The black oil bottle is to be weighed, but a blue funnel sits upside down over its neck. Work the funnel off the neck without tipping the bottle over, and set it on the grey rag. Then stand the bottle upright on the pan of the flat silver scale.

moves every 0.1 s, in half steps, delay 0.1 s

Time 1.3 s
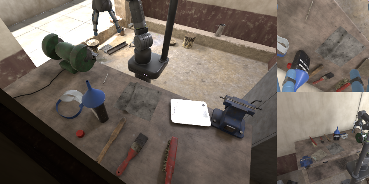C551 R454590440500600500587500450150t500414647i586500647m500586647r414500647e489568514

hold
R502498499t500506500i494500500m500494500r506500500
R502496496t500512500i489500500m500489500r511500500
R501496494i489500500m500489500r511500500
Rt500509499i490500499m500490499r510500499
R501498497t500506500i489500500m500489500r511500500
Rt500506500i489500500m500489500r511500500
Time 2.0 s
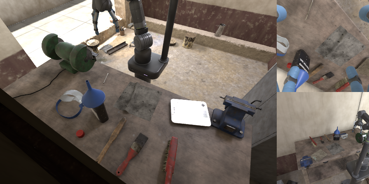C551 R454589439500600500587500450128t500428647i572500647m500572647r428500647e489568514

Rt500505500i488500500m500488500r512500500
Rt500506500i489500500m500489500r511500500
Rt500507500i489500500m500489500r511500500
Rt500508500i488500500m500488500r512500500
Rt500509500i488500500m500488500r512500500
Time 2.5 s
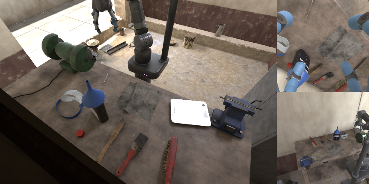C551 R454589439500600500587500450103t500437647i556500647m500556647r444500647e489568513

Rt500509500i488500500m500488500r512500500
R502496496499502503500t500509500i488500500m500488500r512500500
R504492492498504504500t500509500i488500500m500488500r512500500
R509486485496506508500t500512500i487500500m500487500r513500500e516494492
R511480476493508512500t500512500i494500500m500494500r506500500e524492489
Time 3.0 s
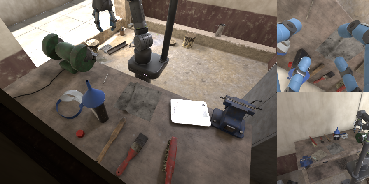C551 R455588439499600499586501449072t500451647i538500647m500538647r462500647e489568513

R515474468492510517500t500512500i494500500m500494500r506500500e531490482
R517470460492512520500t500512500e535490477
R520468451490514521500t500504499i491500498m500491498r509500498e540488469
R522466440488516522500t500501500i499500500m500499500r501500500e542490462
R526468427487516523500t500504500i499500500m500499500r501500500e542490455
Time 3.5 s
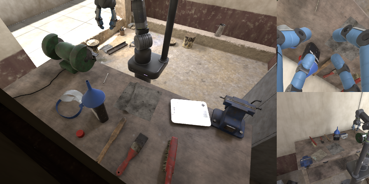C551 R457583431487599494582508443047t500466646i529500646m500529646r471500646e495566509

R527472417485518524500t500511497i488500495m500488495r512500495e541492449
R525480407485518524500t500501500i501500500m500501500r499500500e539494443
R524488398485516522500t500500501e535496436
R521498390484516520500t500497502e527498429
R517506384484514515500
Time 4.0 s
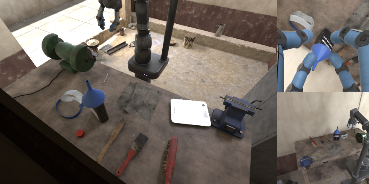C551 R462578414470595488572514432042t500469647i527500646m500527646r473500646e503564499

R510516378483514511500
R505526377483514507500
R498534377481514503500e490512423
R490540380480514499500e478516426
R481546383478514493500e465518429
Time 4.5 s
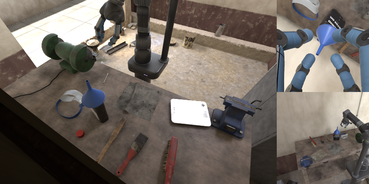C551 R463581391462591481564511424044t500470647i529500646m500529646r471500646e506565483

R472552382478514488500e456522430
R468548397476514485500e453524440
R463546407476514482500e450524449
R459540419477516479500e448524458
R456536430477516479500e445524464
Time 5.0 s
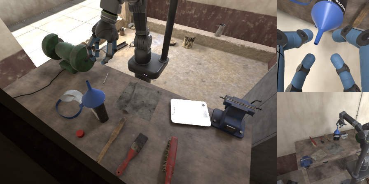C551 R458591369467590471556494418044t500470647i530500646m500530646r470500646e498569470

R456530440478514478500e448522472
R455524450480514480500e451520480
R458518458481512482500e454520485
R462514468482512483500e460516490
R466510474486510486500e465514494
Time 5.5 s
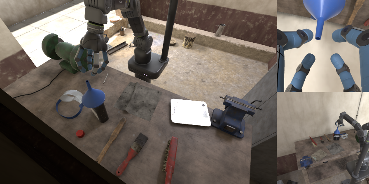C551 R449596358476589462546476415044t500470647i530500646m500530646r470500646e488574464

R472508483488508489500e473510496
R480504487492506491500
R488502493
hold
hold
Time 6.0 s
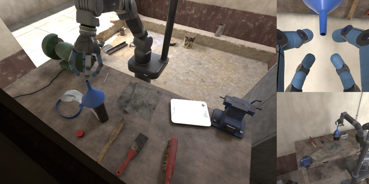C551 R445597354481588457540467415044t500470647i530500646m500530646r470500646e482576463

hold
R497514495t500503499i498500500m500498500r502500500
R495530489t500506499i496500500m500496500r504500500e484504505
R494554487t500506500e477502513
R496572491i496500500m500496500r504500500e471500522
R498572494t500504500i496500500m500496500r504500500e473498525
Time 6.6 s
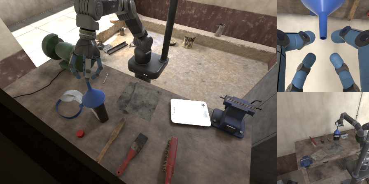C551 R444601353481588457540467415036t500474646i527500646m500527646r473500646e481577463

R501562497t500505500i496500500m500496500r504500500
R502540499t500505500i496500500m500495500r504500500
Rt500505500i495500500m500495500r505500500
Rt500505500i495500500m500495500r505500500
Rt500505500i495500500m500495500r505500500
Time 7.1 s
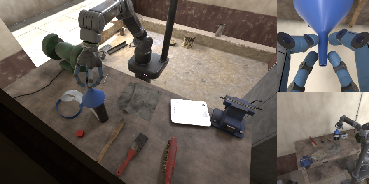C551 R444612352481588457540467414024t500481647i521500646m500521646r479500646e477577466

Rt500505500i495500500m500495500r505500500
Rt500505500i495500500m500495500r505500500
Rt500500499i495500500m500500499r505500500
Rt500499499i500500499m500500499r503500500
Rt500505498i494500497m500493497r505500497
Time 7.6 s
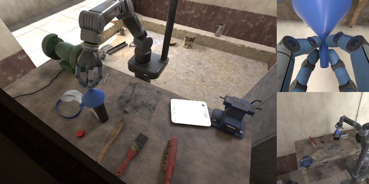C551 R444612352481588457540467415017t500485647i516500648m500518647r484500647e477576467

Rt500509497i490500495m500488495r510500495
R500498500t500510496i488500494m500486494r511500493
R500492500i488500494r511500494
R499482498
R499468498i488500494m499487494r510501495
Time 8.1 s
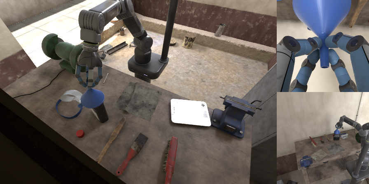C551 R444612353481588457540467415013t500487646i515500646m500516647r486499646e477577467

R500454500m499486494
R500438500t500509496
R500428500i488500494r511501495
R502424499t500509495m500486493
R500428500
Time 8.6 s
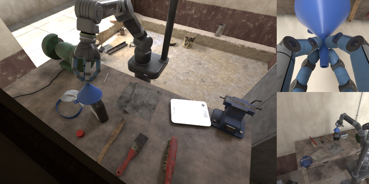C551 R444601352481588457540467415013t500487647i515500646m500516647r486499646e477578463

R500442500
R500456500
hold
R500488500
Ri488499494m499486493r510502495
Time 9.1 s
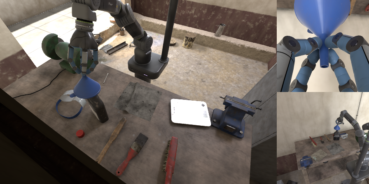C551 R444592352481588457540467415013t500487646i515500646m500516647r486499646e478582456

hold
hold
R513500508500498500500
R528500517500496500500
R558500534502492499500e505460566
R581504547503488498500
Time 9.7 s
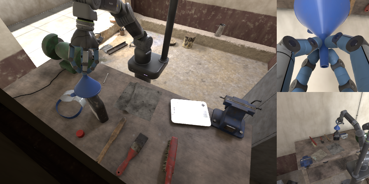C551 R446591353481588456541467415013t500487646i515500646m500516647r486500646e479581458

R605512560503484498500
R617524569505482497500e535446607
R618542570506480498500e542452604
R613558566508478497500e551460596
R602568557508480497500e547470579
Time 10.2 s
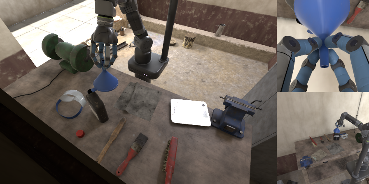C551 R465594364487589457548468419013t500487646i515500646m500516647r486500646e484570476

R590574549508480497500e529482565
R578580542508482497500e499492553
R581588542507480496500e460504548
R586596544505480497500t500510495r509502496e433516540
R592600545505478497500e434518534
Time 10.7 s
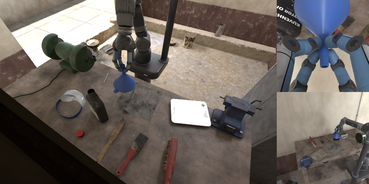C551 R483609374493591460559471424013t500487646i515500646m500516647r486500646e488567490

R592604542505478497500
R591610540505478497500
R585616538505480497500
R574620532503484498500
R561618527503490498500
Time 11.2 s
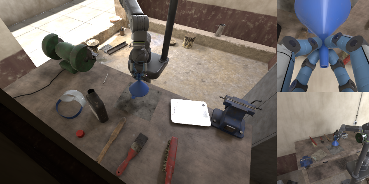C551 R501630382501593462568472433013t500487646i515500646m500516647r486500646e479569495

R541606518e518494491
R524586511
R511564505
R504546502
R501526502
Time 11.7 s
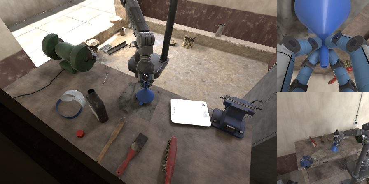C551 R510650386503593464571472435013t500487646i515500646m500516647r486500646e482568493

hold
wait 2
Ri490500495r508502496
Rt500505498i495500498m499493497r504501498
R500496500t500499500i500499500m500500501r500499500
R500488500i501500500m500501500r499500500
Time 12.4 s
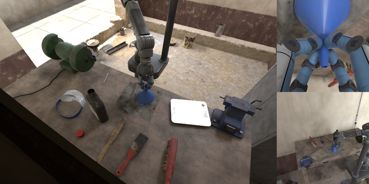C551 R510654386503593464571472435013t500487647i515500646m500516647r485500647e482568492

R500478500t500498500i502500500m500502500r498500500
R499458498t500498499i502500499m500502499
R495438496t500497499i503500499m500503499r497501499
R479416490501504502500t500491500i509500500m500508500r492500500
R462398482503510501500t500486501i514500501m500513500r486500500
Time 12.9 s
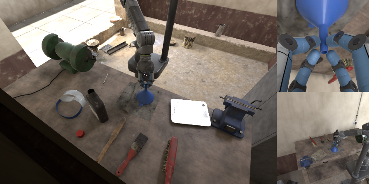C551 R509646385503593464571472435020t500483646i518500646m500519647r483500646e481569493

R442390471503514501500t500482501i518500501m500517500r482500501e510496493
R428390464504518499500t500484500i516500500m500515500r483500500e506500479
R414398456506520501500i510500500r489500500e498504465
R406406452506522501500e492508452
R399414449506522501500
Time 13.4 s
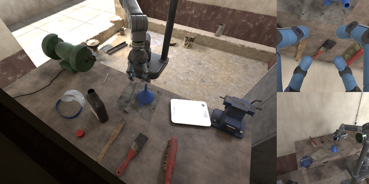C551 R497626379499594466564474428060t500462647i538500647m500538647r462500647e480569491

R394420448506522501500
R389428444506522501500
R386436444506524501500
R381448440506524501500
R378460439506524501500
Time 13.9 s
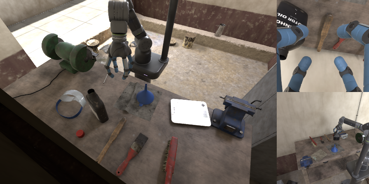C551 R475610369495595470552477418062t500461647i538500647m500539647r461500647e476573478

R376478436504522502500
R377496437504520502500
R389522444504518502500
R407542454504514502500
R436550468501510502500
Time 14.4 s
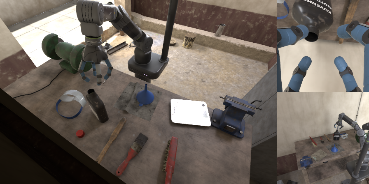C551 R451608357491596475540480411062t500461647i538500647m500539647r461500647e472585456

R461546480
R482532490
hold
R499506498500500500500
hold
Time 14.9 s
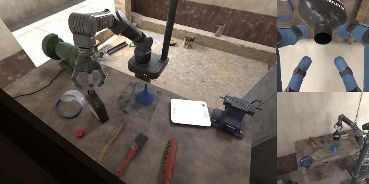C551 R444615354489596475537481409062t500461647i538500647m500539647r461500647e469590452

R500500500
hold
R499502498t500503500i497500500m500497500r503500500
R498510497t500505500i495500500m500495500r505500500
R498520494t500505500m500495500
R497536492t500505500i495500500m500495500r505500500
R497548492t500505500i495500500m500494500r505500500
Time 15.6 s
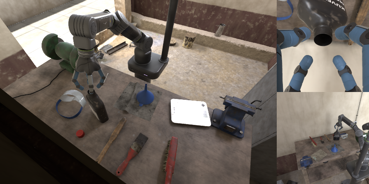C551 R444617353489596476538481409053t500466647i534500647m500535647r465500647e469590452

R497548495t500505500i495500500r505500500
R498540497t500505500i495500500m500494500r505500500
R500526500t500505500i495500500m500494500r505500500
Rt500505500i495500500m500494500r505500500
Rt500505500i495500500m500494500r505500500
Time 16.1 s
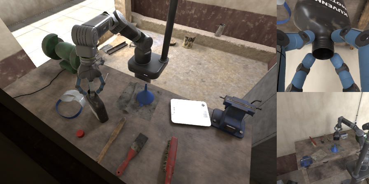C551 R444625352489596476537481409038t500473647i527500647m500527647r472500647e466590454

Rt500505500i495500500m500494500r505500500
Rt500505500i495500500m500499500r505500500
Rt500505500i495500500r500500499
Rt500501499i498500499m500495498r503500499
Rt500506497i489500495m500483494r513499495
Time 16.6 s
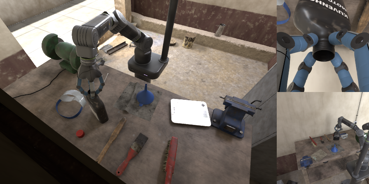C551 R444625352489596475538481409031t500480647i522500647m500526648r475500647e466590454

Rt500512493i481499490m500474488r522500490
Rt500512494i483500491m500477489r520500491
Rt500513494i481501491m500477489r521501490
Rt500511494i484501492m500479490r518501491
R500498500t500513494i481501491m500477489r521501490
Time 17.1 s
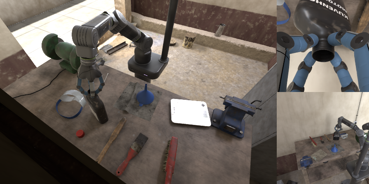C551 R444625352489596475537481409028t500480646i521500646m500523647r477499647e466590454

R500490500t500514493i479501489m500475487r523501488
R500476500t500513494i481501491m500477489r520501490
R500454500t500512495i483501492m500478490r519501491
R500434500t500514493i480501490m499476488r521502489
R500432500t500516492i477501488m499474486r524502488
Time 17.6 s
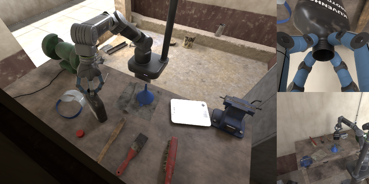C551 R444622352489596476537481409028t500479646i521499646m501523647r477499646e467591453

R501436502t500517491i476501487m499473485r525502487
R501454502
hold
hold
hold
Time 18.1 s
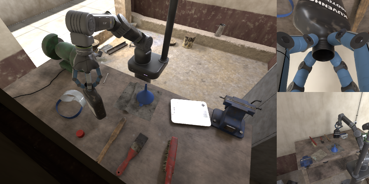C551 R444613352489596476538481409027t500480646i521499646m500523647r478499646e472592447

hold
hold
R512492504
R525488505500496500500
R547482510500492500500
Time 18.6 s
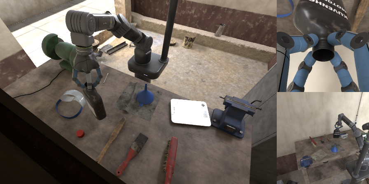C551 R445613352489596476538481409027t500480646i521499646m500523647r478499646e472592447

R568478512500488500500
R595472516500482500500
R613470519502478499500
R627470522502474499500
R636470521503472498500i476502487m498473486
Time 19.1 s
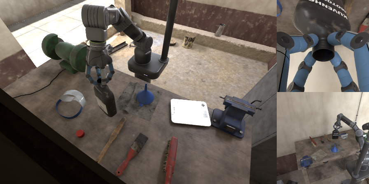C551 R460609355492597475547482413027t500480646i521499646m501523647r478499646e474587453

R639470518502470499500
R641472517504468499500
R642474516503468501500e531488499
R641478514504466499500e532492491
R643480513503466498500
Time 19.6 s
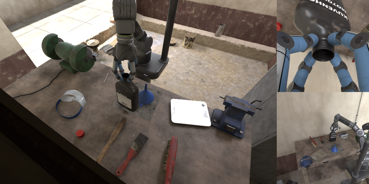C551 R488604358497597476564484425027t500480646i521500646m500523647r478499646e480581456

R644482511503466498500
R644484508503466498500
R643488506502468499500
R642492504502468499500
R644496503502470499500
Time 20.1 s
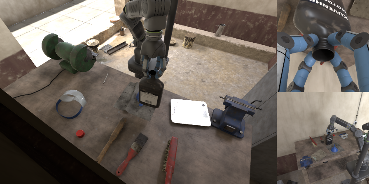C551 R517602360503598479579485441027t500480646i521500646m500523647r478499646e488581452

R643500502504470499500
R644504501504470499500
R644512496502472499500
R641518496502474499500
R637528493502480499500
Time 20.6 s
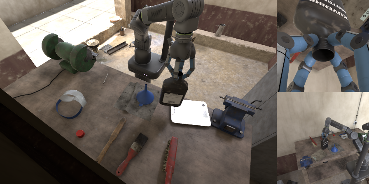C551 R545603359507598482589485458027t500480646i521500646m500523647r478499646e502585443

R629538492502486499500
R605548493i476502487r524503488
R579554493
R549550494
R527544497
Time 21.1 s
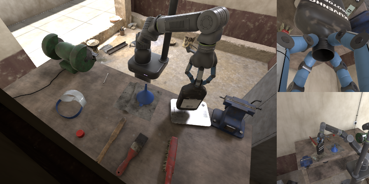C551 R567613357509598483592485465027t500480646i521500646m500523647r477499646e517592437

R510534501
R502526503
R499516503
hold
hold
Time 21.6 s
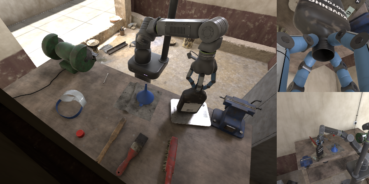C551 R569620357509598483592485465027t500480646i521500646m500523647r477500646e514592436

hold
hold
R500504500t500508496i488501494m500486494r513502494
R500508500t500499500i499500500m500499500r501500500
Ri501500500m500501500r499500500
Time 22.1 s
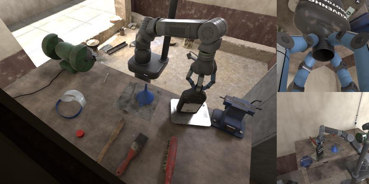C551 R570620357509598483592485465028t500479646i521500646m500523647r477499647e513592436

Rt500499500i501500500m500502500r498500500
Rt500499499i502500499m500502499
Rt500498500i502500500m500502500r498500500
R499502498t500491500i508501500m500507500r493501500
Rt500490500i509501500m500506500r494501500
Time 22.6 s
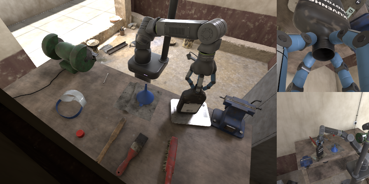C551 R570621357509598483592485465034t500476646i525499646m500526647r474499647e512592436

Rt500494500i508501500m500504499
Ri503500500
R500498500t500498500i503500500m500503499r496500500
R498488504t500492500i507500500m500509500r491500500
R497474509t500486500i513500500m500514500r486500500
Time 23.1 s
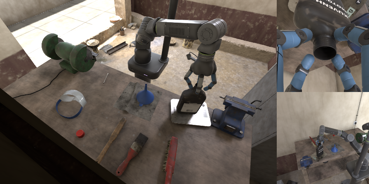C551 R569621357509598483592485465049t500467646i533500647m500532646r468500647e513592436

R492452517t500483500i517500500m500518500r483500500
R488434529t500482500i519500500m500519500r481500500
R482420545t500482500i519500500m500519500r481500500
R475418560t500482500i519500500m500519500r480500500
R470430568t500487500m500514500
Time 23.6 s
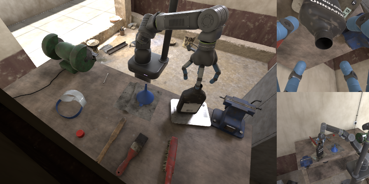C551 R567610362509598483592485465099t500442647i557500647m500557647r443500647e513589439

R470446568
R474462555
R482474541
R489486524
hold
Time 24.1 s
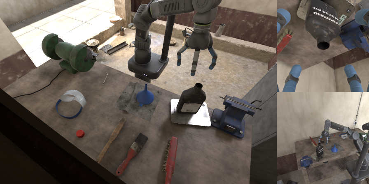C551 R562600373509598483592485465120t500432647i567500647m500568647r432500647e506581448

hold
hold
hold
hold
hold
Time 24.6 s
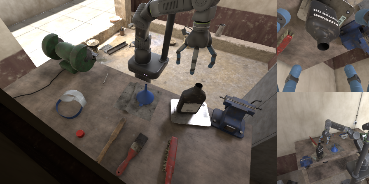C551 R562600374509598483592485465120t500432647i567500647m500568647r432500647e506580449

hold
hold
hold
hold
hold
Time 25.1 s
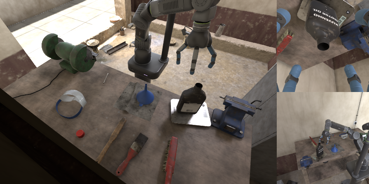C551 R562600374509598483592485465120t500432647i567500647m500568647r432500647e506580449

done
